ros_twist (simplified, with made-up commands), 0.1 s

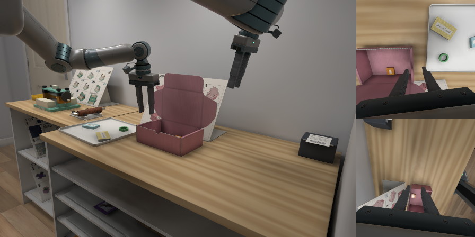R 740 -228 277, -2 21 -98, -99 -11 0, 37. L 638 137 126, 13 2 -99, -22 97 -1, 46. Base. Camera -37 -671 375, 71 65 -26, 68 -73 4

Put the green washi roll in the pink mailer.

right_twist: {linear: {x: 0.000, y: 0.000, z: 0.000}, angular: {x: 0.00, y: 0.00, z: 0.00}}
right_gripper: {position: 0.037}
left_twist: {linear: {x: -0.071, y: 0.219, z: -0.016}, angular: {x: -0.06, y: 0.18, z: 0.24}}
left_gripper: {position: 0.048}
cmd_vel: {linear: {x: 0.000, y: 0.000}, angular: {z: 0.00}}
